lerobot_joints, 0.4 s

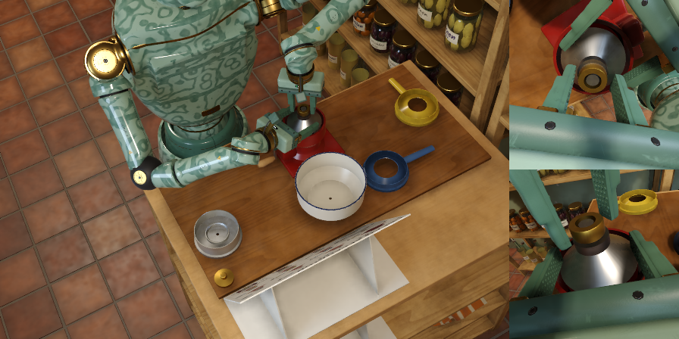R joints 58 7 -55 97 -103 65 -67, 415 175 147, -28 93 -23, 96 29 2, 80. L joints 144 44 -117 128 139 -90 61, 413 179 187, 1 1 -100, -65 -76 -2, 44. Torso joints 199. Base. Camera 1457 -351 1533, -56 20 -81, 44 89 -8
{"right_j1.pos": 58.4, "right_j2.pos": 7.0, "right_j3.pos": -55.5, "right_j4.pos": 97.0, "right_j5.pos": -103.1, "right_j6.pos": 65.3, "right_j7.pos": -67.2, "right_grip.pos": 73, "left_j1.pos": 143.9, "left_j2.pos": 44.1, "left_j3.pos": -117.3, "left_j4.pos": 128.1, "left_j5.pos": 138.6, "left_j6.pos": -90.4, "left_j7.pos": 60.7, "left_grip.pos": 40, "t1.pos": 198.6, "forward.pos": 0.0, "left.pos": 0.0, "turn_left.pos": 0.0}

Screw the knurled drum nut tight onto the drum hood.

{"right_j1.pos": 58.8, "right_j2.pos": 7.2, "right_j3.pos": -56.4, "right_j4.pos": 96.5, "right_j5.pos": -104.0, "right_j6.pos": 65.9, "right_j7.pos": -66.6, "right_grip.pos": 71, "left_j1.pos": 146.1, "left_j2.pos": 43.5, "left_j3.pos": -119.8, "left_j4.pos": 127.9, "left_j5.pos": 138.8, "left_j6.pos": -88.1, "left_j7.pos": 71.7, "left_grip.pos": 3, "t1.pos": 197.9, "forward.pos": 0.0, "left.pos": 0.0, "turn_left.pos": 0.0}
